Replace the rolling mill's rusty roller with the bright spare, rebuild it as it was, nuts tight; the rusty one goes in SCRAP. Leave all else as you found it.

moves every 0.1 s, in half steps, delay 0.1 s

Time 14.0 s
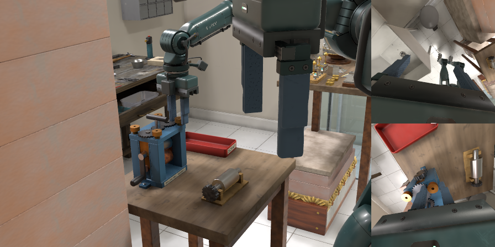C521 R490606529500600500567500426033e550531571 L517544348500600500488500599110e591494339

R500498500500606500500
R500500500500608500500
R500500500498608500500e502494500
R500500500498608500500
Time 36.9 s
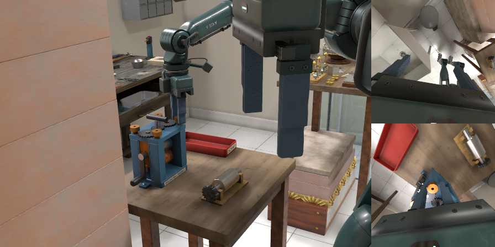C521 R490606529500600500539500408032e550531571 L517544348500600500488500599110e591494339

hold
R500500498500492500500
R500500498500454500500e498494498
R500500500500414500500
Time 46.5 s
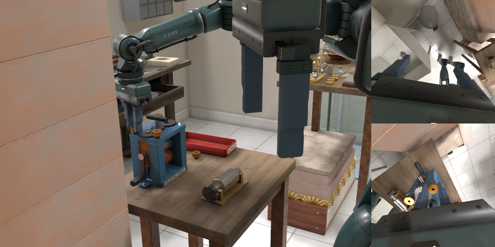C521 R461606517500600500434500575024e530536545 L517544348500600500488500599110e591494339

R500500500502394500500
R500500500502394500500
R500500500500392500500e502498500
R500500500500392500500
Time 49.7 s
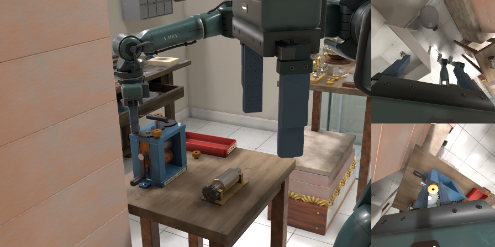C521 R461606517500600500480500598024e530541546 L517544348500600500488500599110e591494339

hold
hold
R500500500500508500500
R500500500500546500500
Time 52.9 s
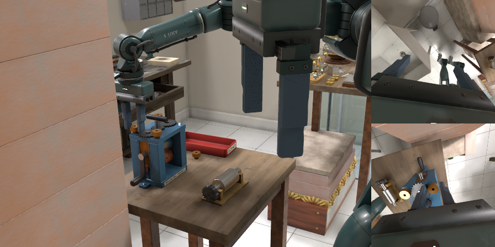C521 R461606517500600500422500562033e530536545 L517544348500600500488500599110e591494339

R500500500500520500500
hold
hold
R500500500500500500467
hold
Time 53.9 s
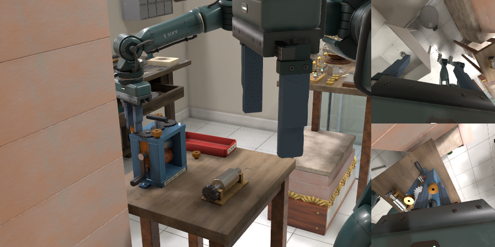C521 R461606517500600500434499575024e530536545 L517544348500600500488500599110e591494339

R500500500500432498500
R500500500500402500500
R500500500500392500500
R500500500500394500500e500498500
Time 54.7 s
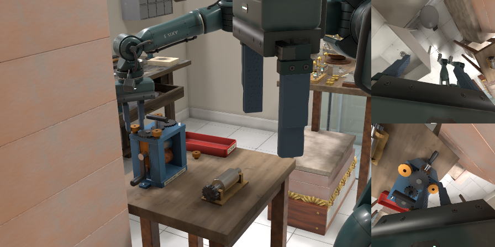C521 R461606517500600500408500460024e530537546 L517544348500600500488500599110e591494339

R498500500500392500500
R498500500500394500500
R498500500500392500500
R498500500500392500500
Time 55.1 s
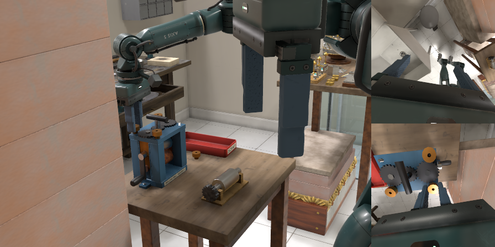C521 R461606517500600500467500406024e530538546 L517544348500600500488500599110e591494339

R498500500500394502500
R498500500500392502500
R498500500500390502500
R498500498500392502500
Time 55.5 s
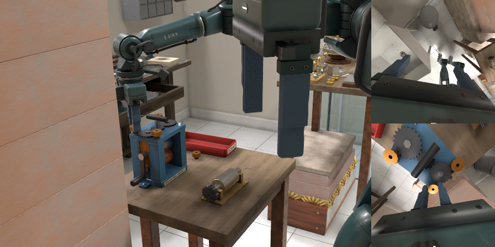C521 R461606517500600500547500412024e530539546 L517544348500600500488500599110e591494339

R498500498500392502500e498496498 Le500500502
R498500498500394500500
R498500498500392502500
R498500498500392502500
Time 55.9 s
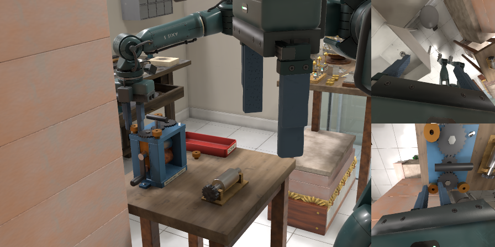C521 R461606518500600500597500474024e530539546 L517544348500600500488500599110e591494339

R498500498500392500500
R500500498500392502500
R500500498500392502500
R500500498500394500500
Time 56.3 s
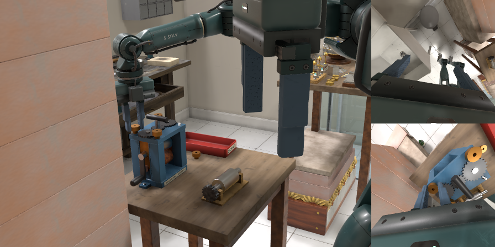C521 R461606518500600500584500554024e530540546 L517544348500600500488500599110e591494339

R500500498500392500500
R500500498500392500500
R500500498500392502500
R500500498500416502500
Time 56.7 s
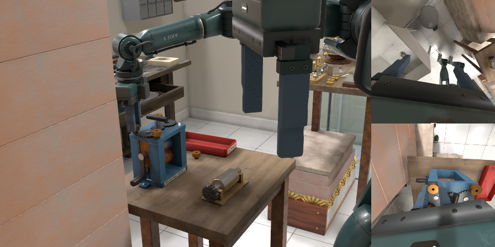C521 R461606517500600500528500596024e530541546 L517544348500600500488500599110e591494339

R500500500500460500500
hold
hold
R500500500500500500510
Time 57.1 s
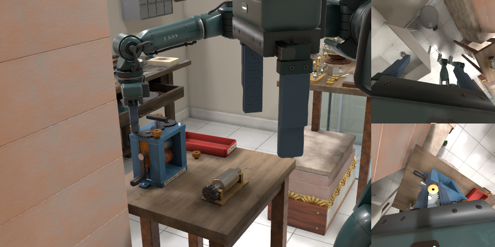C521 R461606517500600500480500598024e530541546 L517544348500600500488500599110e591494339

R500500500500500500509
hold
hold
R500500500500508500500
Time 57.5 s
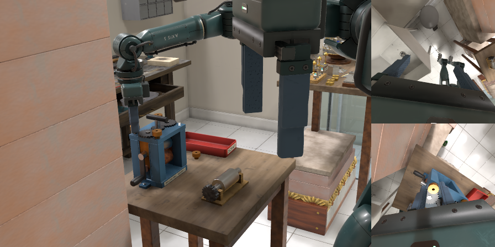C521 R461606517500600500480500598033e530541546 L517544348500600500488500599110e591494339

R500500500500546500500e498492500
R500500500500588500500
R500500500500606500500
R500502500500606500500
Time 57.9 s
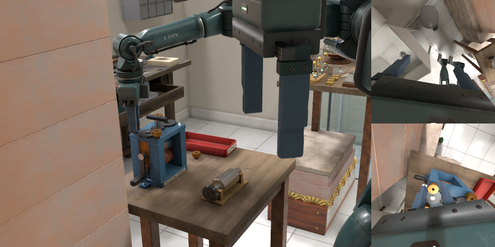C521 R461606517500600500515500599033e530540546 L517544347500600500488500599110e591494339

R500500500500608500500
R500500500498608500500
R500500500498606500500
R502500500500608500500
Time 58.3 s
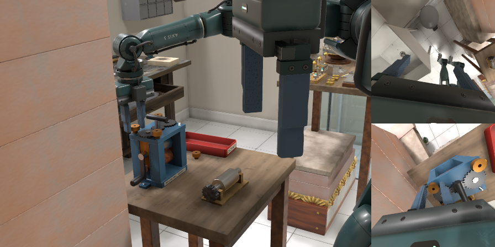C521 R461606517500600500582500557033e530540546 L517544348500600500488500599110e591494339

R500500500500606500500e500492498 Le498500500
R500500500500608500500
R500500500500608500500
R500500500500606500500
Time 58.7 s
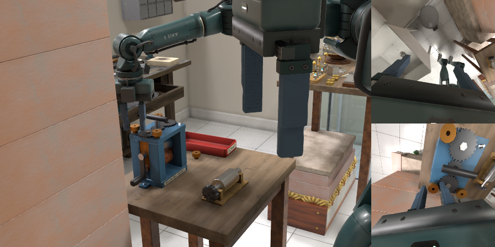C521 R461606517500600500598500478033e530539546 L517544348500600500488500599110e591494339

R500500500498606500500
R500500500498606500500
R500500500500608500500
R500500500500608500500e498492498
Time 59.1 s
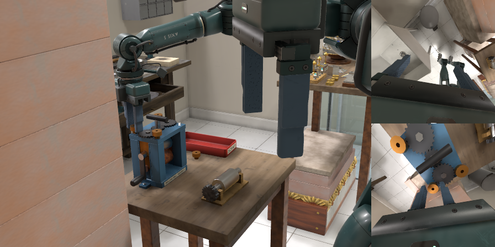C521 R461606517500600500551500414033e530539546 L517544348500600500488500599110e591494339

R500500500500606500500
R500500500500608500500
R500500500500608500500
R500500500500606500500
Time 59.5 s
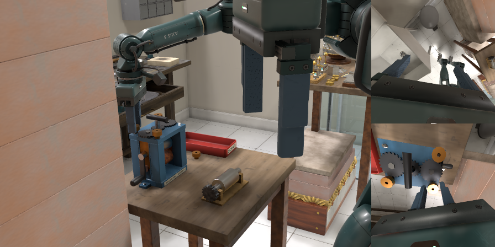C521 R461606517500600500471500404033e530538546 L517544348500600500488500599110e591494339

R500500500500606500500
R500500500498608500500
R500500500498608500500e497488495
R500500500500608500500
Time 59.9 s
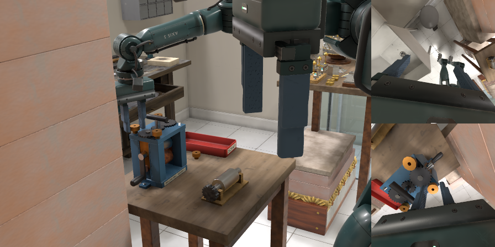C521 R461606517500600500410500456033e530538546 L517544348500600500488500599110e591494339

R500498498500606500500
R500500500500606498500
R500500500500608500500
R500500500500600500500
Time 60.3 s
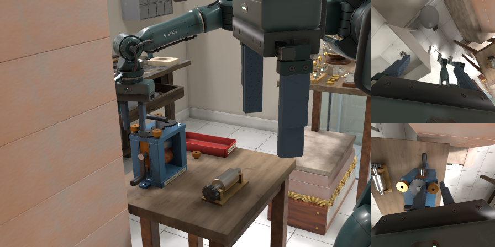C521 R461606517500600500407500536033e529535545 L517544348500600500488500599110e591494339

R500500500498562500500
R500500500
R500500500500502500500
R500500500
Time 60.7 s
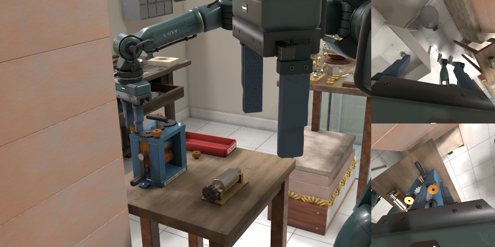C521 R461606517500600500434500575033e529535545 L517544348500600500488500599110e591494339

R500500500500500500467
hold
hold
hold
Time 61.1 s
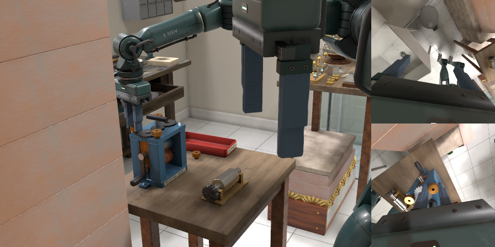C521 R461606517500600500434500575025e529535545 L517544348500600500488500599110e591494339

R500500500500492500500
R500500500500454500500
R500500500500414500500
R500500500500396500500
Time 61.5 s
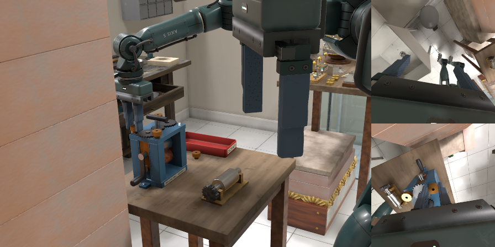C521 R461606517500600500423500564024e529535545 L517544348500600500488500599110e591494339

R500500500500392500500
R500500500502394500500
R500500502502392500500
R500500502500392500500
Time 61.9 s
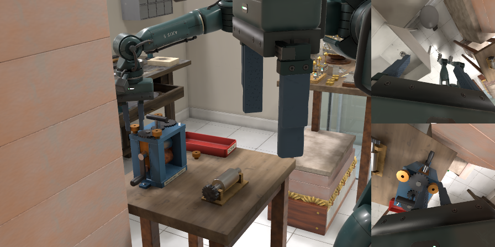C521 R461606517500600500402500479024e530537545 L517544348500600500488500599110e591494339

R498500502500392502500
R498500500500392502500
R498500500500394502500
R498500500500392502500e498500500
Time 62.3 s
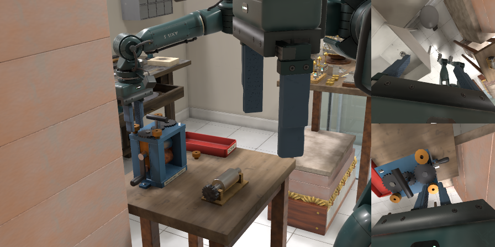C521 R461606517501600500449500414024e530538546 L517544348500600500488500599110e591494339

R498500500500392502500
R498500500500392502500
R498500500500392502500
R498500500500394502500
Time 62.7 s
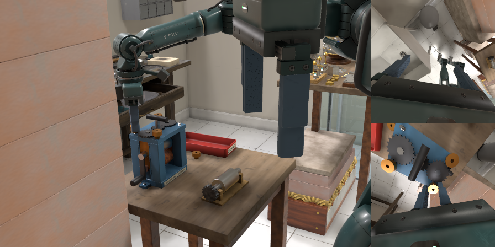C521 R461606517500600500528500404024e530538546 L517544348500600500488500599110e591494339

R498500498500392500500
R498500498500392500500
R498500498500394502500
R498500498500394500500e502496498
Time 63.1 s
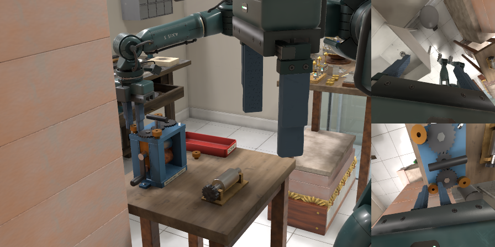C521 R461606518500600500589500455024e530539546 L517544348500600500488500599110e591494339

R498500498500390500500
R498500498500392500500
R500500498500392500500
R500500498500392500500
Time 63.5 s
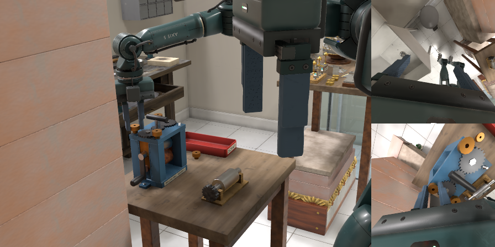C521 R461606518500600500593500536024e530539546 L517544348500600500488500599110e591494339

R500500498500394500500
R500500498500392500500
R500500498500390500500
R500500498500394500500
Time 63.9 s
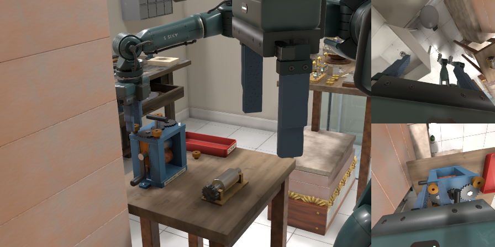C521 R461606517500600500538500593024e530540546 L517544348500600500488500599110e591494339

R502500498500400500500
R502500498500438500500
R502500500500478500500
hold
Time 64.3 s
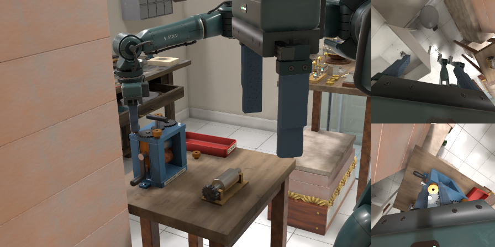C521 R461606517500600500481500598024e530541546 L517544348500600500488500599110e591494339

hold
R502500500500502500510
R502500500500502500509
hold
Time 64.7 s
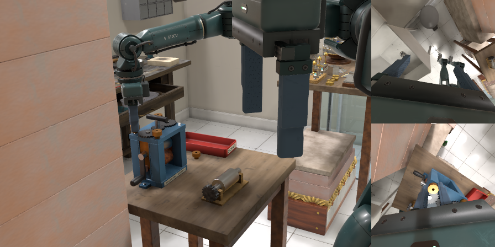C521 R461606517500600500480500598030e530541546 L517544348500600500488500599110e591494339

hold
R498502500500508500500
R500500500500546500500e498492500
R500500500498586500500
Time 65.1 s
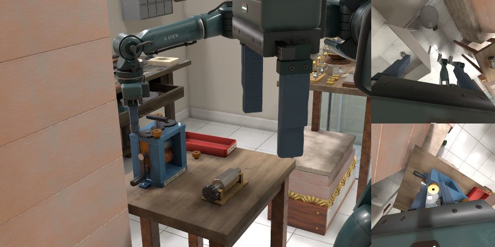C521 R461606517500600500487500599033e530541546 L517544348500600500488500599110e591494339

R500500500498604500500
R500500500500608500500
R500500500500606500500
R500500500500606500500
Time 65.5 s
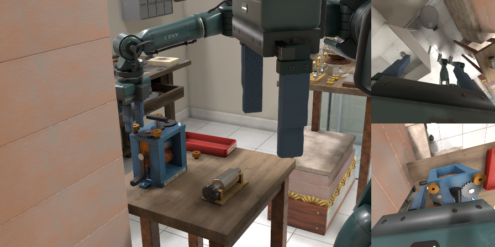C521 R461606517500600500561500579033e530540546 L517544348500600500488500599110e591494339

R500500502500608500500
R500500500500608500500
R500500500500606500500e498492498 Le502500500
R500500500498606500500
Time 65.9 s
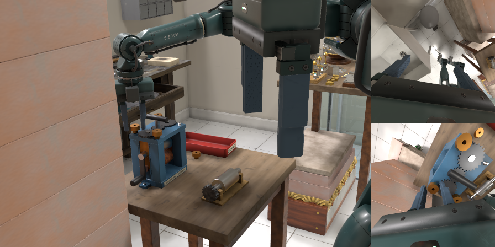C521 R461606517500600500600500509033e530540546 L517544348500600500488500599110e591494339

R500498500498608500500
R500500500500606500500
R500500500500608500500
R500500500500606500500
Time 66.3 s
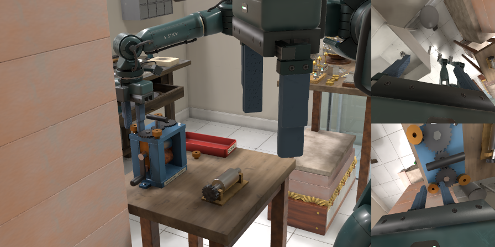C521 R461606517500600500581500441033e530539546 L517544348500600500488500599110e591494339

R500500500500606500500
R500500500500608500500
R500500500500610500500e500492498
R500500500500608500500
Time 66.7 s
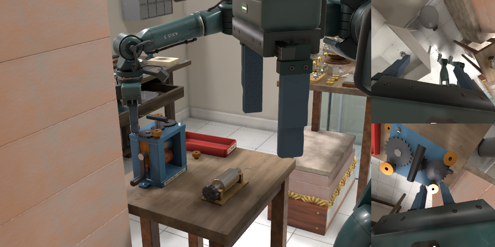C521 R461606517500600500502500400033e530539546 L517544348500600500488500599110e591494339

R500500498498608500500
R500500500498606500500
R500500500500606500500
R500500500500608500500
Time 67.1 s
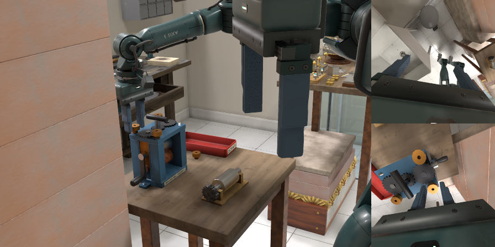C521 R461606517500600500428500431033e530538546 L517544348500600500488500599110e591494339

R500500500500606500500
R500500500500606498500e499490494
R500500500498608500500
R498500500500608500500
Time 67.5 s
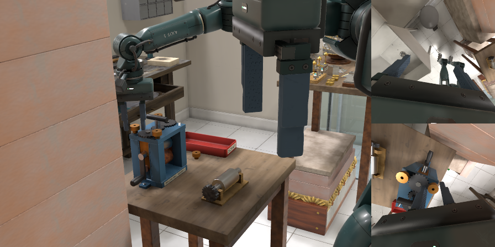C521 R461606517500600500400500506033e530536545 L517544348500600500488500599110e591494339

R500500500500606500500
R500500498500600500500
R500500500498562500500
hold
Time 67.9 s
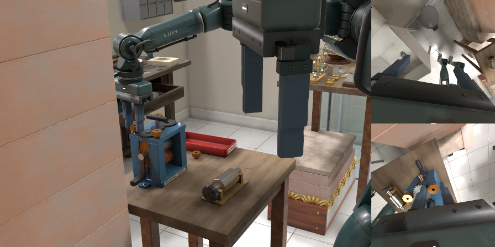C521 R461606517500600500431500572033e530535545 L517544348500600500488500599110e591494339

hold
R502500500500500500500
hold
R500500500
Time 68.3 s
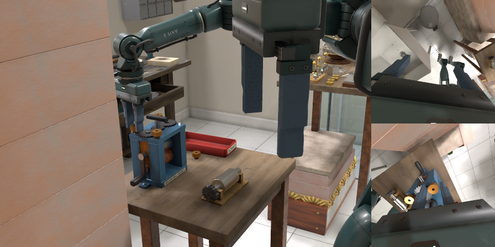C521 R461606517500600500434500575033e530535545 L517544348500600500488500599110e591494339

R500500500500500500467
hold
R500500500
hold
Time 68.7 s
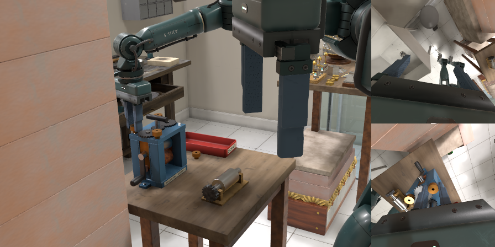C521 R461606517500600500434500575025e530535546 L517544348500600500488500599110e591494339

R500500500500492500500
R500500500500454500500
R500500500502414500500
R500500500502396500500
